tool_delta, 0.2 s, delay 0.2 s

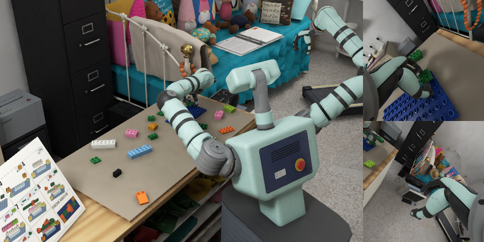R 523 793 1864, 0 100 0, -54 0 84, 50, tips 13 8 104, 20 70 105, 5 71 105. L 36 1067 1864, 8 100 5, 81 -3 -58, 16, tips 13 -21 90, 14 -60 91, 5 -38 53. Base. Camera 1092, 0 53 85, 100 1 0

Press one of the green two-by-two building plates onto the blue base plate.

R499500500500500500499t500500500i500500500m500501500 L501501506500500500484t501486494i502514494m500500500 B500500500
